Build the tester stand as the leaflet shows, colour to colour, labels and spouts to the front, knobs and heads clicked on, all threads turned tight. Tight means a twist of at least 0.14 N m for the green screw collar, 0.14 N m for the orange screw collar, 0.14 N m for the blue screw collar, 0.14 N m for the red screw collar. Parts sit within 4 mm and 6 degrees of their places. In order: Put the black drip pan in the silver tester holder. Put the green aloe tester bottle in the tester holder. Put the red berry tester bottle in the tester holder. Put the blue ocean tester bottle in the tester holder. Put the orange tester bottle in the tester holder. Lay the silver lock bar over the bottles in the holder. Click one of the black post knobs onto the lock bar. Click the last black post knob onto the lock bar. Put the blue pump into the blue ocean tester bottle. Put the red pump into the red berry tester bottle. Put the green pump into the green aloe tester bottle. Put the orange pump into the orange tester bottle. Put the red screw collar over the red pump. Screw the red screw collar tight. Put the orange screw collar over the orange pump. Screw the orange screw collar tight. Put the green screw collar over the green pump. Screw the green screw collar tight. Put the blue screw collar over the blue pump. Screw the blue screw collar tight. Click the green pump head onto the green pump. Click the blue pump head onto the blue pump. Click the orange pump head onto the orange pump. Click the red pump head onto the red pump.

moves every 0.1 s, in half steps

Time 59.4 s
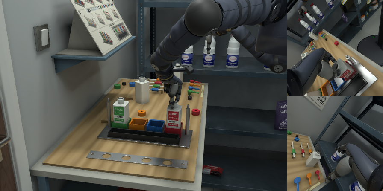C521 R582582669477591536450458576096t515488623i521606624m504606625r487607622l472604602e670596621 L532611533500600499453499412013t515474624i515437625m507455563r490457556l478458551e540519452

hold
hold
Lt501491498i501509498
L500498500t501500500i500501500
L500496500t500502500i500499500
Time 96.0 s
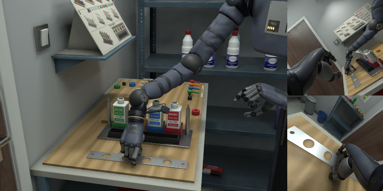C521 R495647487500600500479500402026t516519606i516578608m506543575r490540566l478539560e552581565 L578588468429564529560577476024t515480624i515426626m507457574r490460566l478461560e702567430

Rt500502500i500495499m500500499r500500499
Ri501493498m500500497r500500498l501500498
Rt500501499r500500497
R500502500t500502499i501495499m500500497l501500498
Rt500504499m500500498r500501498l500500498
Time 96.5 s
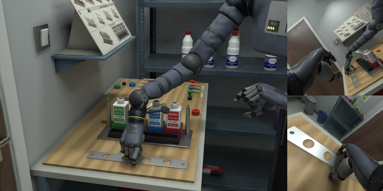C521 R495647486500600500479500402026t516519606i516576607m506543571r490540563l479539558e552581565 L578588468429564529560577476024t515480624i515426626m507457574r490460566l478461560e702567430

R501502503t500505499i501494499m500500497r500501498
Rt500506499r500501498l500501498
Rt500507499i501493499r500501498l500501498
Ri501492498m500501498
R501486506t500508498i501491498r500500498
R501468510l500500499
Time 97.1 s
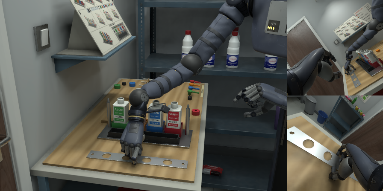C521 R496646487500600500479500402026t516519607i516576608m506544568r490542560l478540555e552581566 L578588468429564529560577476024t515480624i515426626m507457574r490460566l478461560e702567430

R502450523t500510497i501490497m500500499
R504440544500502500500i502489497m500500498r500501498l500500499
R507436562
R508432570t500512497i502488496m500500498l500501499
R510430572
